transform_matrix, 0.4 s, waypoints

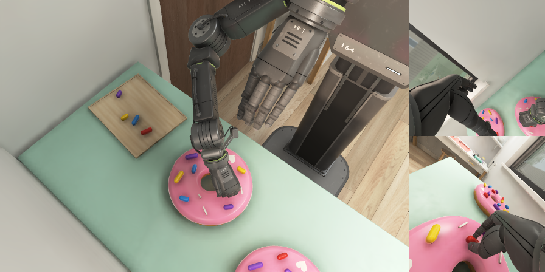R 514 -114 864, 0 0 -100, 35 94 0, 2, tips 13 29 104, 13 48 105, 6 38 53, -8 36 47, -19 35 43. L 515 -90 1325, 0 0 -100, -100 0 0, 81, tips 13 10 103, 18 -89 104, 3 -90 105, -11 -90 102, -24 -88 86. Base. Camera 783 14 1683, -38 -31 -87, -63 77 1
right matrix: -0.936 0.351 0.003 0.514 0.351 0.936 -0.002 -0.114 -0.003 -0.001 -1.000 0.864; gripper: 0.002; thumb: 0.013 0.029 0.104; index: 0.013 0.048 0.105; middle: 0.006 0.038 0.053; ring: -0.008 0.036 0.047; little: -0.019 0.035 0.043
left matrix: 0.001 -1.000 -0.002 0.515 -1.000 -0.001 0.002 -0.090 -0.002 0.002 -1.000 1.325; gripper: 0.081; thumb: 0.013 0.010 0.103; index: 0.018 -0.089 0.104; middle: 0.003 -0.090 0.105; ring: -0.011 -0.090 0.102; little: -0.024 -0.088 0.086
base: 0.000 0.000 0.000

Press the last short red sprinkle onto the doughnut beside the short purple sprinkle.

right matrix: -0.937 0.350 0.001 0.513 0.350 0.937 -0.003 -0.113 -0.002 -0.002 -1.000 0.856; gripper: 0.000; thumb: 0.017 0.051 0.094; index: 0.018 0.027 0.095; ring: -0.009 0.036 0.047; little: -0.019 0.035 0.042
left matrix: 0.001 -1.000 -0.003 0.515 -1.000 -0.001 0.001 -0.090 -0.001 0.003 -1.000 1.325
